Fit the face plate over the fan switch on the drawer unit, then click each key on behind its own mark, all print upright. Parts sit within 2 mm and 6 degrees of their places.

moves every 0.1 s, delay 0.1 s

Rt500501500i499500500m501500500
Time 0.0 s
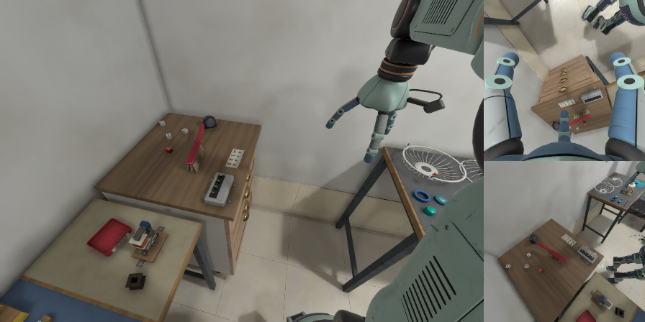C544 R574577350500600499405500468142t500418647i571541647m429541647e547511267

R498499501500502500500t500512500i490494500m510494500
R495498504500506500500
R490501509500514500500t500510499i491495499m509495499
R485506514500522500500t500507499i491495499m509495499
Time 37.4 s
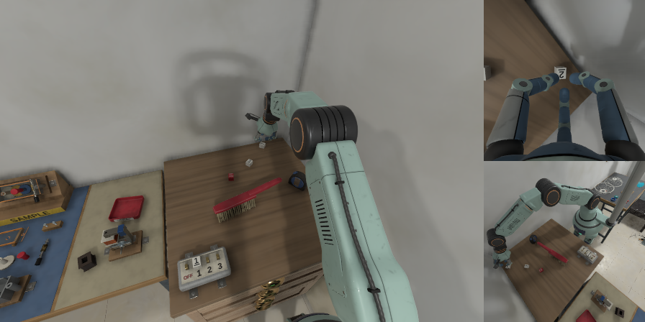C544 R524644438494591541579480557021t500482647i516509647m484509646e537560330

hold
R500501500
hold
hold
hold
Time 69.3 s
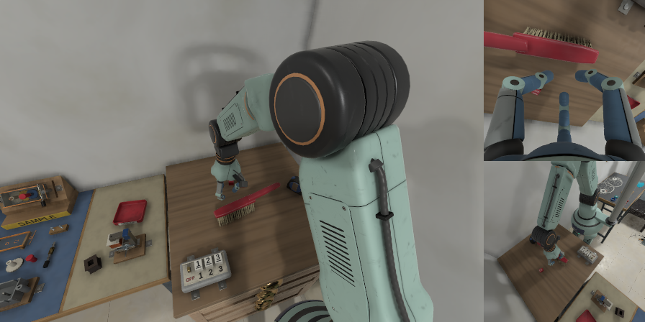C544 R485642362496600496401496487041t500472646i524514647m475514646e521528302

R504516556500505499500
R504520553500504500500
R503522541500503500500
R502523529500503500500
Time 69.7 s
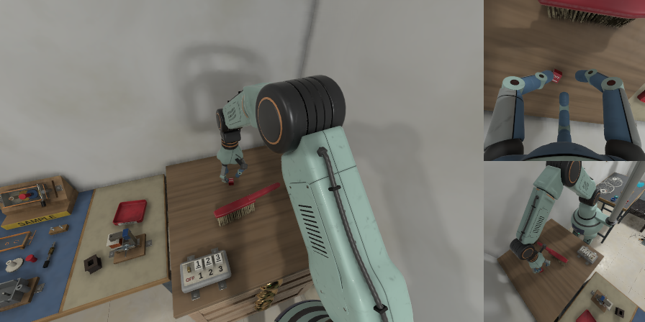C544 R487650383497600494400497493041t500472646i524514647m475514646e518543318

R500518515
R500512506
R500505501
hold
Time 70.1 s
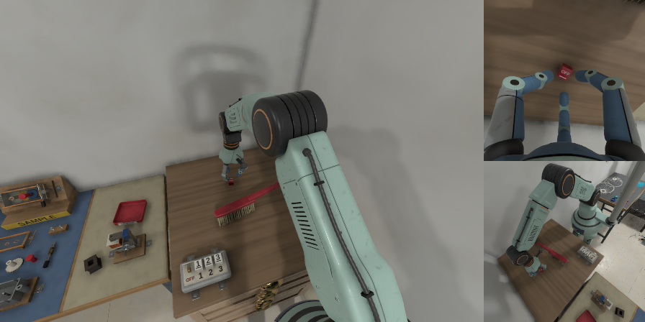C544 R487656388497600494400497495041t500472646i524514647m475514646e518548322

hold
hold
hold
R500508499
R501516498
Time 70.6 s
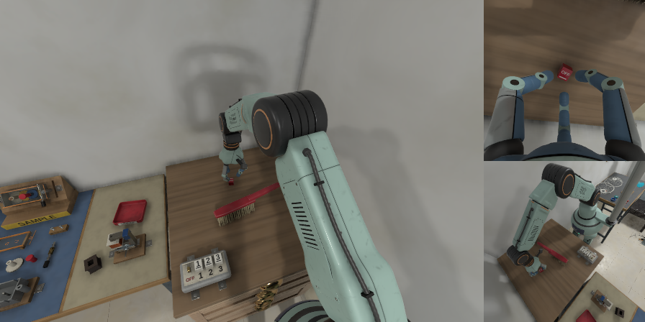C544 R487657388497600495400497495041t500472646i524514647m475514646e517549322

R501518499
R500516500t500505500i495497500m505498500
R500512500t500511500i490494500m510495500
R500508500t500511500i490494500m510494500
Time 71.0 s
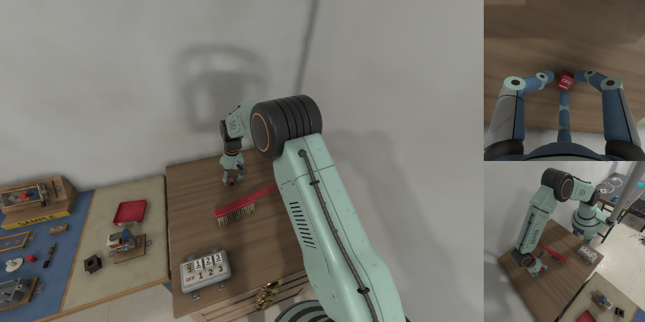C544 R487664387497600495400497495031t500477646i520512647m479512647e517552324

R500504500t500503500i498499499m502499499
Rt500499499i495498497m504498497
Rt500502497i490495494m510495494
Rt500508495i484492492m515492492
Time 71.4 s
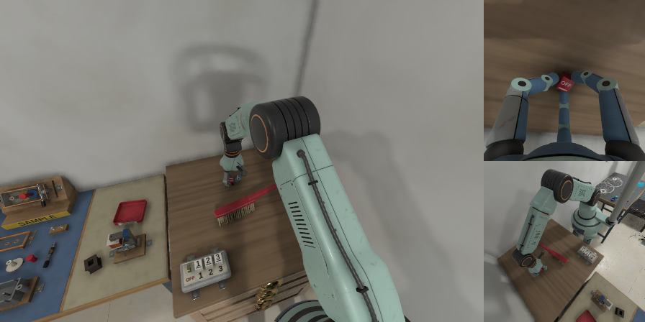C544 R487665387497600495400496495025t500482645i519509646m481509645e517552324

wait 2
Rt500505498
hold
Rm515495494
Ri485495493
R500499500
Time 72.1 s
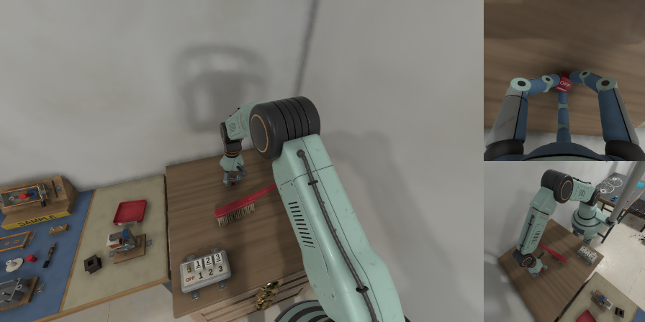C544 R487665387497600495400496495022t500483644i518508645m481508645e517552324

R500494499
R499487497500502499500
R497476491500508500500
R495469484500514500500
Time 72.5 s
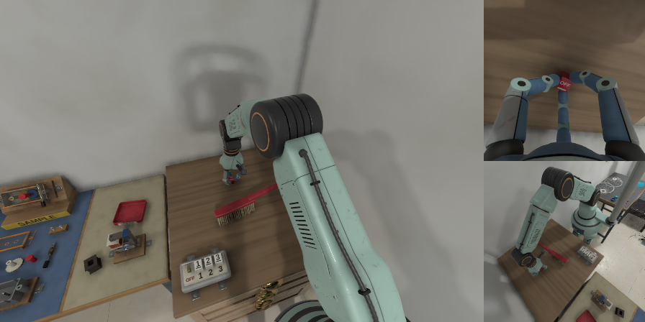C544 R487659385497600495400497500022t500483644i518508645m481508645e517548321

R492468475500522500500
R490472468500529501500m515496493
R489476463500533501500i485496493
R488481462500534500500
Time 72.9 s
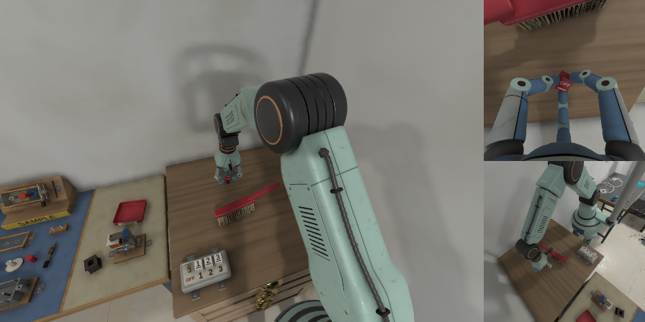C544 R483647372494600498408496539022t500483644i518508645m481508645e518535309

R488485462500534500500
R488488463500534501500
R488490463500535501500
R488492462500535500500
